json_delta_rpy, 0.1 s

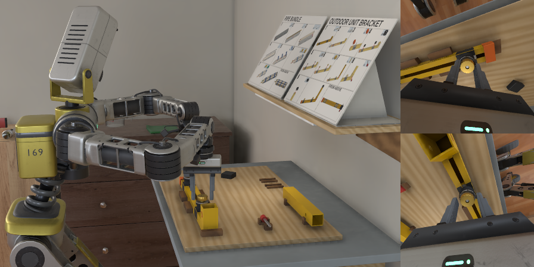R 413 -170 885, 0 0 -100, -98 19 0, 43. L 412 91 886, -1 0 -100, 50 87 0, 32. Base. Camera 132 -1800 1431, 16 96 -21, 99 -17 -1

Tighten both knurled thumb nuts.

{"left": {"position": {"x": 0.0, "y": 0.3, "z": 0.0}, "rotation": {"roll": 0.0, "pitch": -0.1, "yaw": -9.3}, "grip": 0.20}}
